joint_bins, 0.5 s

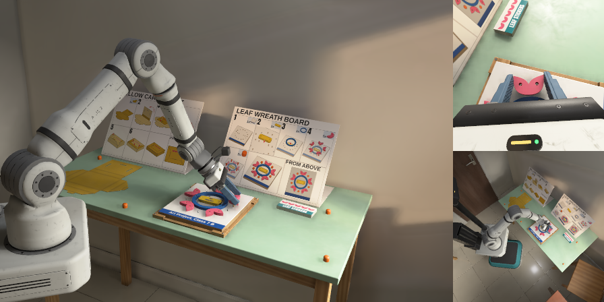R joints -31 47 105 89 -35 137, 648 208 830, 63 -29 -72, -41 -91 0, 54. Torso joints 482. Camera 175 -1041 1488, 31 89 -35, 95 -31 4

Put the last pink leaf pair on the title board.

129 133 128 118 129 137 105 128
